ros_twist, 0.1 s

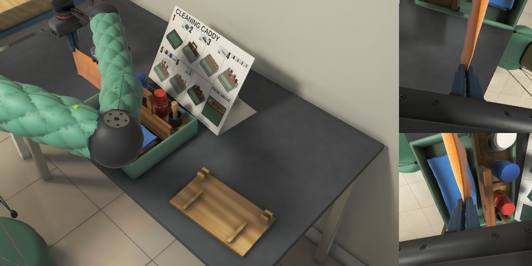R 608 -331 1034, 0 0 -100, 100 -4 0, 4. L 616 -108 1033, 0 0 -100, -100 4 0, 4. Base. Camera -30 -1273 1929, 51 46 -72, 67 -74 0

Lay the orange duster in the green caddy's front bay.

right_twist: {linear: {x: -0.002, y: -0.171, z: -0.006}, angular: {x: 0.00, y: 0.00, z: 0.00}}
right_gripper: {position: 0.000}
left_twist: {linear: {x: -0.003, y: -0.175, z: -0.007}, angular: {x: 0.00, y: 0.00, z: 0.00}}
left_gripper: {position: 0.000}
cmd_vel: {linear: {x: 0.000, y: 0.000}, angular: {z: 0.00}}
